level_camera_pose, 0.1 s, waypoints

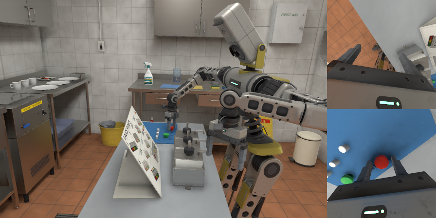R 70 583 1512, 0 100 0, 57 0 82, 54. L 211 375 696, -1 100 0, -67 0 74, 110. Base. Camera 607, 1 29 96, 100 -2 0
R517646628500600500557500582054 L553594424499600500433500574110 B500500500

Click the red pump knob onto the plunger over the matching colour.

R517646628500600500556500583031 L553594424500600500433500575110 B501500500
